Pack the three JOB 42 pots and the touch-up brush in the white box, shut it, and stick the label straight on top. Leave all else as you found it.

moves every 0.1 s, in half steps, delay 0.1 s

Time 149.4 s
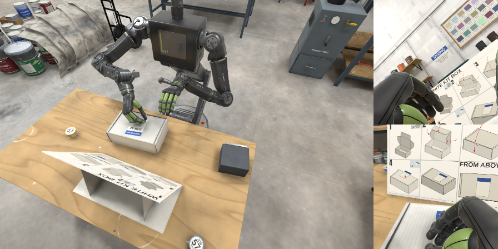C552 R451664388562574475464498407004t515538624i521557625m504556625r487558622l473558609e381649479 L478650389474552418515586549016t515469624i521438625m504438625r488437622l472435610e558686447

R510508539l494499500 L570474469500508500500
R501496534 L540484483500506500500
R491482524 L511492497
R479464513l494500500
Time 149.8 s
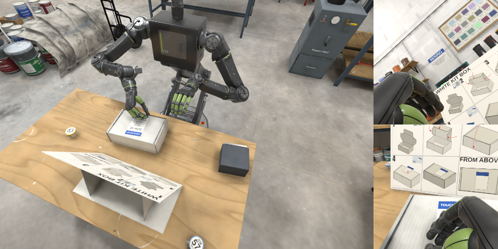C552 R452664395562575476464500407004t515538624i521557625m504556625r487556621l470557609e379650482 L490646383470552420519586548016t515469624i521438625m504438625r488437622l472435610e578675445

R473454508500500500500l501501500e482468505
R482468505r500501500l505502500
hold
hold
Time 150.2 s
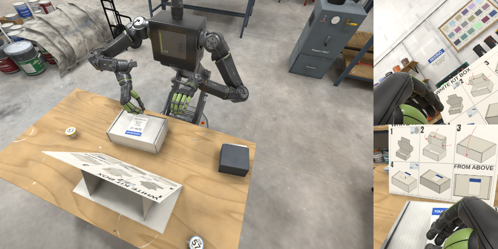C552 R448657396562574476464500407004t515538624i521557625m504556625r487557621l471559609e375645483 L490646384470552420518586548016t515469624i521438625m504438625r488437622l472435610e578675445

Rl501500500
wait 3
R499496501 L499498504
hold
hold
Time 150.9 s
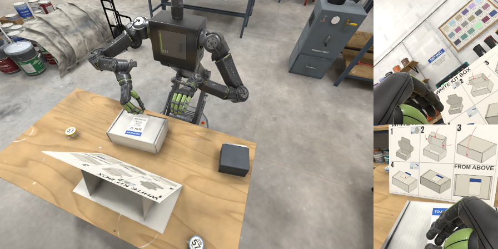C552 R448656396562574476464500407004t515538624i521557625m504556625r487557621l472559609e375645483 L490646384470552420518586548016t515469624i521438625m504438625r488437622l472435610e578675445

hold
R473494511t500488500i500511500m500512500r500510500l501509500 Lt500512500i500488500m500488501r500488500l500490500
R444488519t500482500i500518500m500517500r500516500l500514500
R424484525 Ll500491499
R417484527m500508500r500508500l500510500
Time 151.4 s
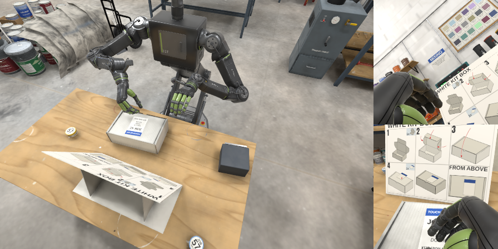C552 R440655398562574476463500407030t515525625i521570625m504569625r487569621l473570610e370643491 L490646384470552420518586548037t515479625i521427625m504427626r488427622l472426610e578675445

R413482526 Ll500498500
R413482526r500502500e465474566
R415484527e471472563 L500498500
R416482525
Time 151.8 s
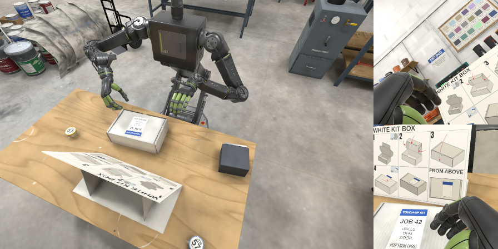C552 R423652404562574476463500407040t515520624i521574625m504574625r487574621l473577610e364639502 L490646384470552420518586548040t515481624i521426625m504426626r488425622l472423609e578675445

R424484522
R438486519
R465490511
hold
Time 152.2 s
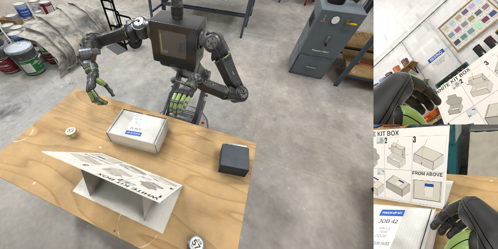C552 R406649408562574475463500407040t515520624i521575625m504574625r487575621l473577610e360635513 L489646384470552420519586548040t515481624i521426625m504426626r488425622l472423609e577675445

hold
hold
hold
hold
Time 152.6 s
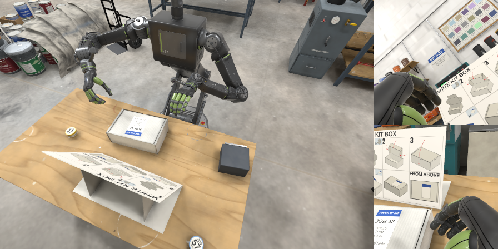C552 R405649409562574476463500407040t515520624i521575625m504574625r487575621l473577610e360635514 L489646384470552420518586548040t515481624i521426625m504426626r488425622l472423609e577675445

L503498503
R504498501
hold
R501498501
hold
R504498498t500505500i500495500m500495500r500495500l500497500
R529502481
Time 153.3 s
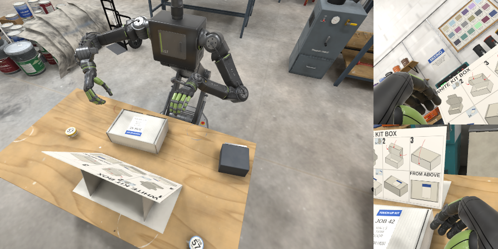C552 R405649409562574476463500407040t515520624i521574625m504574625r487575621l473577610e360635514 L490646384470552420518586548040t515481624i521426625m504426626r488425622l472423609e578675445

R555506459t500505500i500495500m500495500r500496500l500497500
R575508444t500504500i500495500m500495500r500496500l499497500 L503498500
R581508439t500504500i500495500m500495500r500496500l499497500
R584510436t500504500i500495500m500495500r500496500l500496500e538512415
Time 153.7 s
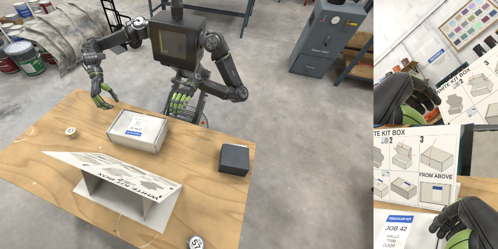C552 R418651399563574476464500407026t515526624i521567625m504567625r487568621l472573610e364638502 L490646384470552420518586548040t515481624i521426625m504426626r488425622l472423609e578675445

R584512439t500504500i500495500m500495500r500496500l500495500e544510418
R587518445t500504500i500495500m500495500r500496500l500494500e550514423
R587524450t500504500i500495500m500495500r500496500l500494500
R583530458t499504500i500495500m500495500r500496500l500494500
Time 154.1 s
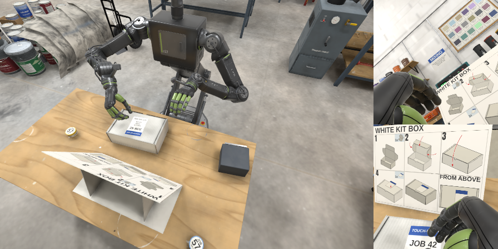C552 R436655385562574476464500407015t516531624i521561626m504560625r487563621l472566610e373641484 L490646384470552420518586548040t515481624i521426625m504426626r488425622l472423609e578675445

R572536466t499504500r500496500l500494500
R545536479i500499500m500499500r500496500
R515530490499500499500t501505499i500497499m500498499r500497500
R500522492t500502500i500499500m500500499
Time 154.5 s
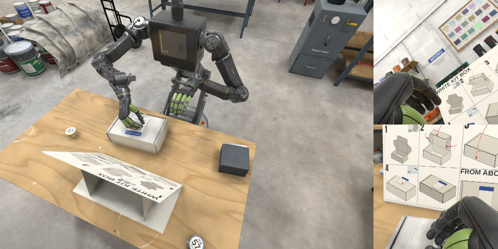C552 R449662378562575476464500407006t515535624i521557626m504556625r487558621l472560610e384646474 L490646384470552420518586548040t515481624i521426625m504426626r488425622l472423609e578675445

R495514487t500503499i500498499m500499499
R494510483t500500501i500501500m500501500r500501501
R494508480m500501501
R492508479r499505503l496503501
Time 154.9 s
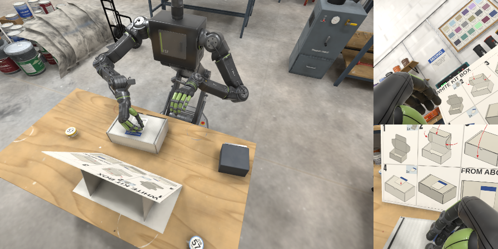C552 R449664374562574476464500407004t515537625i521556625m504556625r488552619l476556608e386647472 L490646384470552420518586548040t515481624i521426625m504426626r488425622l472423609e578675445

R491508478r499506503l495504501
R491508478t500500499r499508504
R491508480r499509504l494505501
R493508488r499510504l494506501
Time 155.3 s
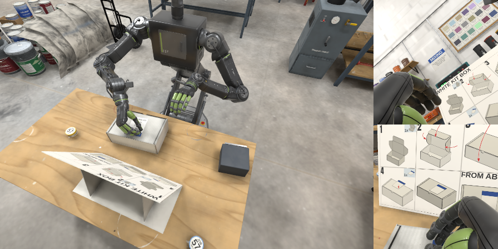C552 R448664370562574476464500407004t515538624i521556625m504557625r488552620l475557608e387646470 L490646384470552420518586548040t515481624i521426625m504426626r488425622l472423609e578675445

Rr498510504
Rr498510503l494504501
Rr498510503l494504502
R497508500t500493500i500507500m500506500r499513502l495510501
R497492500t500482500i500518500m500513499r498526502l497524500e496488499
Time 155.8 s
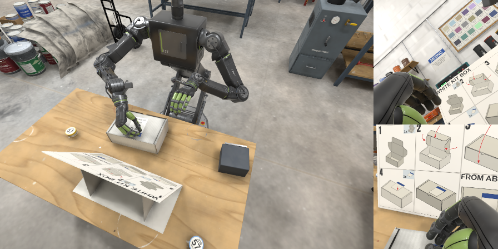C552 R447664369562574475464499407004t515537624i521556625m504557625r488556621l473558609e388645469 L490646384470552420518586548040t515481624i521426625m504426626r488425622l472423609e578675445

R493472502m500514499r499526501l498524499
R481458512m500511500r501516499l500515499
R466456528t500496500r501499499l502500500
R445466541r501493499l501495501
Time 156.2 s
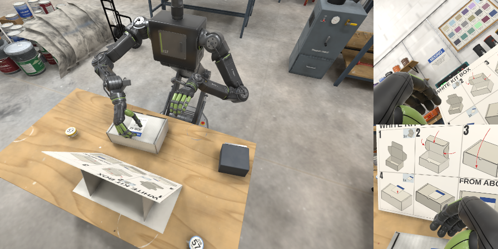C552 R445659370562574476464500407037t515521624i521574625m504572625r487582622l471583608e386642470 L490646383470552420518586548040t515481624i521426625m504426626r488425622l472423609e578675445

R430478552l501495501
R423486556r500497500l500497500
R421484555
R423484554e454488564
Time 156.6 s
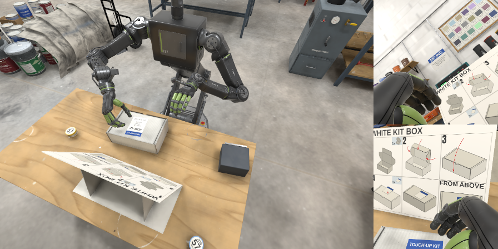C552 R431654380562574475464500407040t515519624i521574625m504574625r488576621l472578609e376641481 L490646384470552420518586548040t515481624i521426625m504426626r488425622l472423609e578675445

R425486553e457482564
R425484553
R425484553
R434486548501498501500
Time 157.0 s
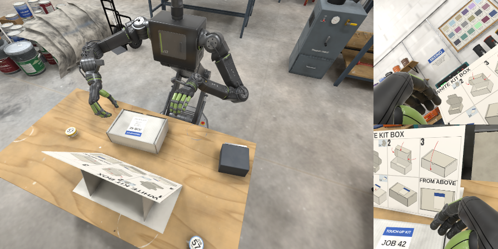C552 R414651392563574475464500407040t515519624i521574625m504574625r487575622l472577609e366638496 L490646384470552420518586548040t515481624i521426625m504426626r488425622l472423609e578675445

R446488540
R468494522
R490496507
hold
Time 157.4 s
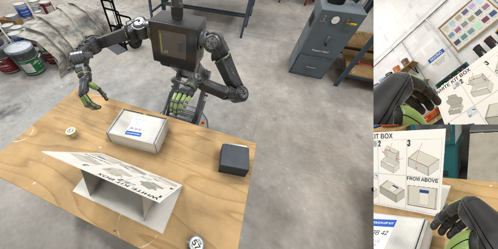C552 R402649400563574476464500407040t515519624i521574625m504574625r487575622l472577609e362636506 L490646384470552420519586548040t515481624i521426625m504426626r488425622l472423609e578675445

hold
hold
hold
hold
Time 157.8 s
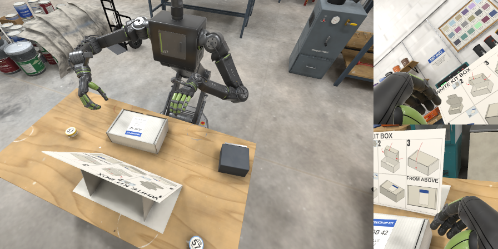C552 R402649400563574476464500407040t515519624i521574625m504574625r487575622l472577609e362636506 L490646384470552420518586548040t515481624i521426625m504426626r488425622l472423609e578675445

hold
hold
hold
hold
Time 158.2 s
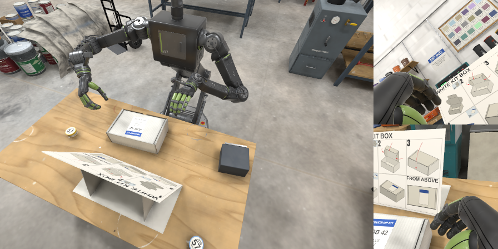C552 R402649400563574476464500407040t515519624i521574625m504574625r487575622l472577609e362636506 L490646384470552420518586548040t515481624i521426625m504426626r488425622l472423609e578675445

done
